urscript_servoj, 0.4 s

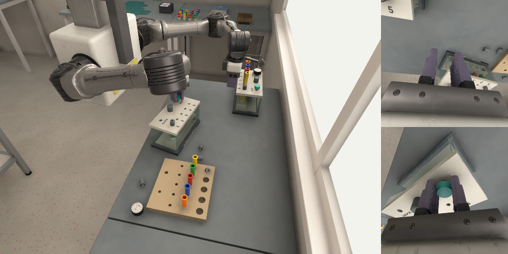R joints 109 8 -106 126 -81 68 148, 303 37 146, 0 0 -100, 56 83 0, 24. L joints 92 32 -82 100 94 -99 -106, 520 120 217, 0 0 -100, 10 -100 0, 26. Torso joints 321. Base. Camera 636 -747 739, -24 70 -67, 94 33 1
servoj([1.9069, 0.1336, -1.8509, 2.1943, -1.4222, 1.1906, 2.5788]) # right
rq_move(189) # right
servoj([1.6109, 0.5620, -1.4249, 1.7473, 1.6353, -1.7266, -1.8504]) # left
rq_move(185) # left
set_torso([0.321])
set_base([0.000, 0.000, 0.0000])

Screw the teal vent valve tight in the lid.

servoj([1.9073, 0.1334, -1.8512, 2.1943, -1.4221, 1.1903, 2.5875]) # right
rq_move(162) # right
set_base([0.000, 0.000, -0.0001])
